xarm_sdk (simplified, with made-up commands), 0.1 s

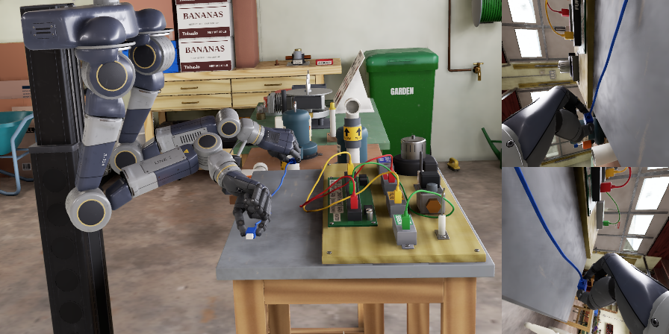R 379 -272 41, -4 -76 -65, 100 -8 4, 6, tips 15 31 124, 15 62 126, 6 44 66, -10 40 58, -21 40 53. L 443 346 43, 34 68 -64, -92 38 -9, 7, tips 15 -31 125, 15 -61 126, 7 -44 67, -10 -40 59, -22 -40 54. Base. Camera 548 -1758 556, -11 96 -24, 99 10 -5
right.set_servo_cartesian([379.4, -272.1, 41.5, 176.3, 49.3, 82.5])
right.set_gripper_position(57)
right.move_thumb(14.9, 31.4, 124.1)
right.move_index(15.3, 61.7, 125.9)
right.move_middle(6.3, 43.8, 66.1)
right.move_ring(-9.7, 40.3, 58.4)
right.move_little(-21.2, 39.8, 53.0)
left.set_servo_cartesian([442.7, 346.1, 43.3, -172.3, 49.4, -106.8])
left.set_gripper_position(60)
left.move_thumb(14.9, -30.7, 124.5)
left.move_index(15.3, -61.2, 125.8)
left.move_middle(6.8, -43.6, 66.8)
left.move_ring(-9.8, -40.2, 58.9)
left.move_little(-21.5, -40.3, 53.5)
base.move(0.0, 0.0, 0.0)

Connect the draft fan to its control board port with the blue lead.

right.set_servo_cartesian([382.6, -269.0, 62.9, 173.5, 43.8, 77.5])
right.set_gripper_position(0)
right.move_thumb(15.7, 40.6, 122.4)
right.move_index(16.5, 52.7, 123.4)
right.move_middle(6.3, 43.8, 64.5)
right.move_ring(-9.8, 41.2, 56.8)
right.move_little(-20.8, 39.9, 52.2)
left.set_servo_cartesian([447.4, 343.9, 64.9, -165.9, 44.6, -96.5])
left.set_gripper_position(0)
left.move_thumb(15.7, -39.1, 122.6)
left.move_index(16.4, -53.1, 123.5)
left.move_middle(6.8, -43.6, 63.8)
left.move_ring(-9.9, -41.0, 57.4)
left.move_little(-21.5, -41.3, 51.5)
